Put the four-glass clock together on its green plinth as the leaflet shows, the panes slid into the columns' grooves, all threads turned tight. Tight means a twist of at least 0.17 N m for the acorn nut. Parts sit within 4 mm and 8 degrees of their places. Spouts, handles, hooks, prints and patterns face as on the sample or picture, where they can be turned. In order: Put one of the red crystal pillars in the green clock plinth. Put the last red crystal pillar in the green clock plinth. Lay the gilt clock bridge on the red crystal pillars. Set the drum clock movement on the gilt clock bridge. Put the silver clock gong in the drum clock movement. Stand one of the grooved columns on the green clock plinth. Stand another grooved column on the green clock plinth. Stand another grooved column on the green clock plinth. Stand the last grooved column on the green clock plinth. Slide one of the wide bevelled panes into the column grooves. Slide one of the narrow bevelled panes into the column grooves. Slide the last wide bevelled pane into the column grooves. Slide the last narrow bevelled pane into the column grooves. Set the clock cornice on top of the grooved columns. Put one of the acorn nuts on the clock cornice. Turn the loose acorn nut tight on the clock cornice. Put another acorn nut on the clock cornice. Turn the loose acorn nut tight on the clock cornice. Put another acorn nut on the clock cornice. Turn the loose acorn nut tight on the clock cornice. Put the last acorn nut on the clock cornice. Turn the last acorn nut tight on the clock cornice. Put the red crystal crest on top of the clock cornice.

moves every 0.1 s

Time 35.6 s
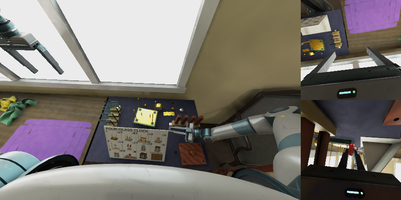C555 R534695317411536529469500405020e635597289 L367585351500600500400500506128e339531272

R499523503505507513500e484547477
R500522501e487535482
R500516500e493521487
R501508500
hold
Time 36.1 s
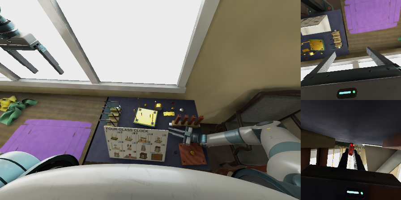C555 R534704318410524536463500407020e631611282 L368585351500600500400500506128e340531272

hold
hold
R500500499
R500502499
R501504499
R501505499
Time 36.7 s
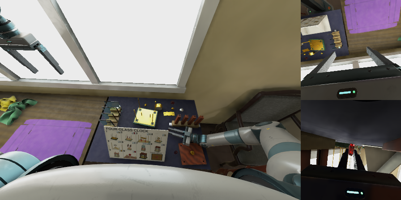C555 R534705318410525536463500407020e630612282 L368585351500600500400500506128e340531272

R501506499
R500506499
R500505499
R501504499
R501499499
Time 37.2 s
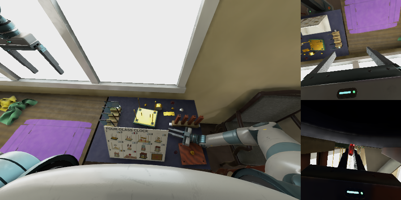C555 R534706319410523536463500407020e629613282 L368585352500600500400500506128e340531272

hold
hold
hold
hold
hold
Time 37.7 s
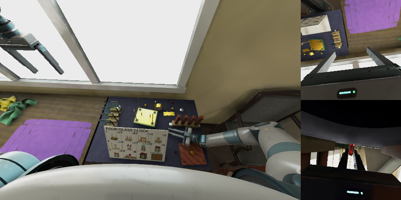C555 R534706318410525536463500407020e630613282 L368585351500600500400500506128e340531272

R501499499501500500525
hold
hold
hold
hold
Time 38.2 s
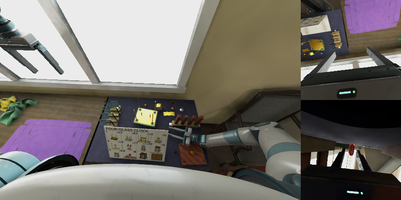C555 R534706318410524536463500407045e630613282 L368585351500600500400500506128e340531272

hold
hold
hold
R500487498
R501476497
R502470497498498496500
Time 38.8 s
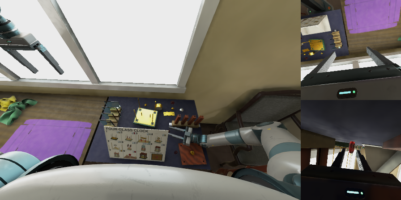C555 R534702318410525536463500407045e632610281 L368585351500600500400500506128e340531272

R503474495496497491500
R502481495494495486500
R502489494494494483500
R503493495494493481500
R504495495493493480500
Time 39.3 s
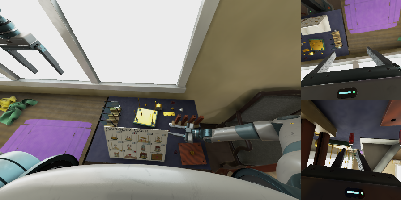C555 R535695316415546528469500405045e641596283 L368585351500600500400500506128e340531272

R503494495493493479500
R503494494494493479500
R503494494495493479500
R503494494495493479500
R503494496495494479500
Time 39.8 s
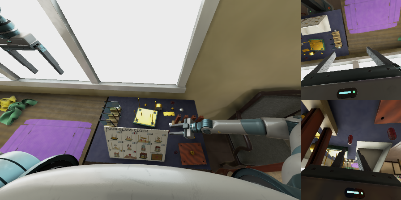C555 R536692315433572514479500402045e645592280 L367585351500600500400500506128e340531272

R502494499496494479500
R500496501496494479500
R499497502497494479500
R499499503497494478500
R499501503498493478500
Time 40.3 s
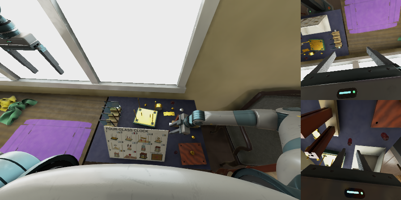C555 R536691315459591505488500401045e637592290 L368585351500600500400500506128e340531272

R499503503498493478500
R499505503498493478500
R501506503499494478500e456500541
R502508502499494479500
R502510502500496484500
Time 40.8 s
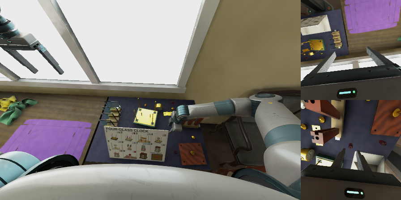C555 R536693317491600500499500400045e620593307 L368585351500600500400500506128e340531271

R502512501500497490500
R502509500
R502505499500499498500
R501501499
hold
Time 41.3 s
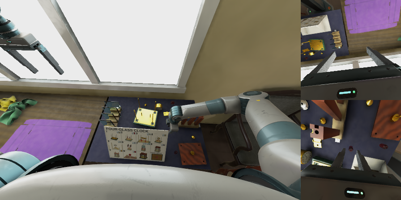C555 R536697317500600500502500400045e614595311 L368585351500600500400500506128e340531271

hold
R500509499
R500518498
R501524498
R501522498
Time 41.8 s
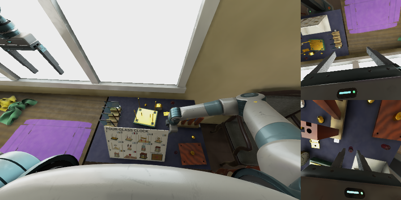C555 R536702317500600499501499400045e612598310 L368585351500600500400500506128e340531271

R501518499
R500513499
R501507499
hold
R501500499
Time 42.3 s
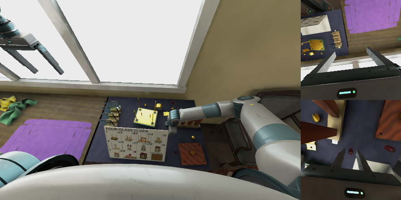C555 R536708317500600500501500400045e611601309 L368585351500600500400500506128e340531271

hold
hold
R500499499500500500460
R500499499500500500460
R501500499500500500467
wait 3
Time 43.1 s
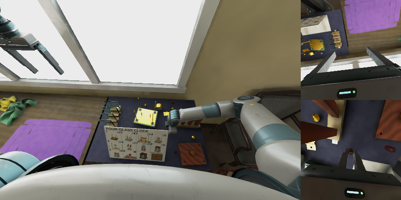C555 R536708317500600500502500400021e611601309 L368585351500600500400500506128e340531271

hold
R501493499
R500486501
R498477508501496500500
R497471517500493500500e497476516
R493464526500488500500
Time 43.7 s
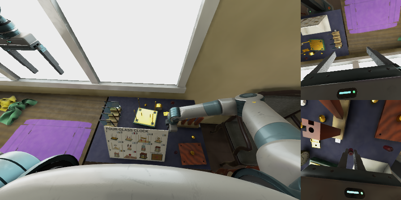C555 R536701320500600500505500400021e612597311 L368585351500600500400500506128e340531271

R489459533500485500500
R484456536500483500500
R480455535500483500500
R475454532500483500500
R472454528500483500500
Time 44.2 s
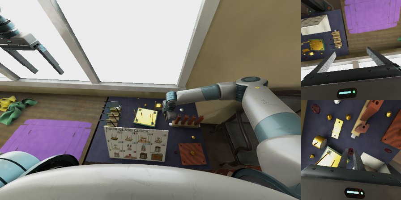C555 R528682335500600500530500405021e605581322 L368585351500600500400500506128e340531271

R469456523500483500500
R467460519500483500500e470472520
R463467516500482500500e464477519
R459476514500481500500e460485517
R454487511500480500500e455493515
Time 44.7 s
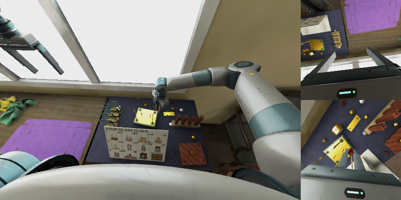C555 R512666344500600499555499416021e591570330 L368585351500600500400500506128e340531271

R452497510501480501500e450500513
R451509509501479501500
R451519508501479501500
R453525508501479500500
R456527509501481500500
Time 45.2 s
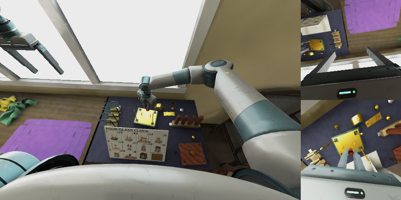C555 R490671349500600500579499438021e569573334 L368585351500600500400500506128e340531271

R466526508501485501500
R477524506501490501500
R489520503
R496515501
R500509499
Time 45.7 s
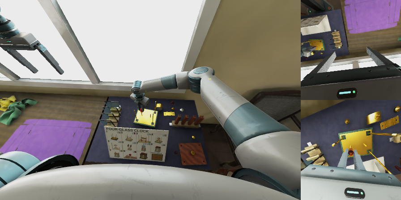C555 R480681351500600500587500451021e557580333 L368585351500600500400500506128e341531271

hold
R501500499500499500500
hold
hold
hold
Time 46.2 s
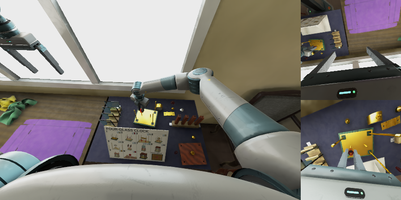C555 R480682351500600500587500452021e556581332 L368585351500600500400500506128e340531271

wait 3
R501500499
R500502499
R500504499
R500505499
R501506499
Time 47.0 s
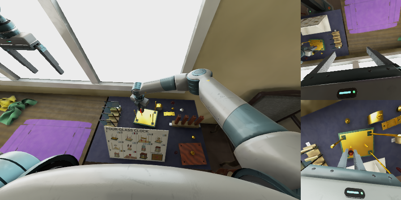C555 R479684351500600500587500452021e556582332 L368585351500600500400500506128e340531271

R501506498
R501505498
hold
hold
hold
R501510499
